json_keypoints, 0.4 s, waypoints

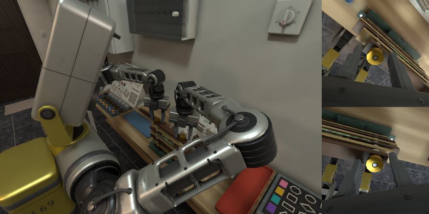R 409 -91 978, 0 1 -100, 48 -88 -1, 44. L 405 70 978, 0 -1 -100, 49 -87 1, 44. Base. Camera 22 -416 1425, 55 66 -52, 76 -65 -1
{"right": {"points": [409.0, -91.7, 1098.2, 393.9, -62.9, 978.3, 424.5, -118.7, 978.0]}, "left": {"points": [404.9, 71.0, 1097.5, 420.9, 42.4, 977.8, 389.8, 97.9, 977.3]}, "base": [0.0, 0.0, 0.000]}

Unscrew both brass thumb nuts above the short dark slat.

{"right": {"points": [411.6, -100.2, 1098.4, 396.8, -71.3, 978.5, 426.8, -127.5, 978.2]}, "left": {"points": [402.0, 79.7, 1097.6, 416.9, 51.5, 977.6, 386.3, 107.2, 977.6]}}
